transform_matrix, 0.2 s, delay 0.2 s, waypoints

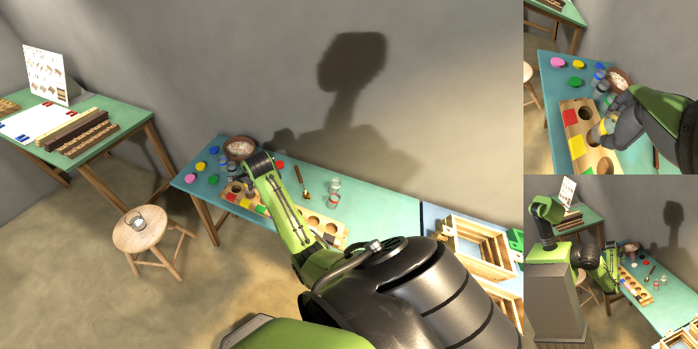R 554 -236 108, 0 0 -100, 96 -28 0, 32, tips 15 21 125, 24 68 125, 6 69 125, -10 43 56. Base. Head -30 49. Camera 117 -39 702, 57 -33 -75, -50 -87 0
matrix: 0.275 0.961 0.001 0.554 0.961 -0.275 0.000 -0.236 0.000 0.001 -1.000 0.108; gripper: 0.032; thumb: 0.015 0.021 0.125; index: 0.024 0.068 0.125; middle: 0.006 0.069 0.125; ring: -0.010 0.043 0.056
base: 0.000 0.000 0.000
head: -0.525 0.855

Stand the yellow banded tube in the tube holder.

matrix: 0.277 0.961 0.000 0.553 0.961 -0.277 -0.003 -0.236 -0.002 0.001 -1.000 0.093; gripper: 0.017; thumb: 0.017 0.040 0.120; index: 0.023 0.059 0.124; middle: 0.006 0.060 0.122; ring: -0.010 0.042 0.057
base: 0.000 0.000 0.001
head: -0.512 0.857
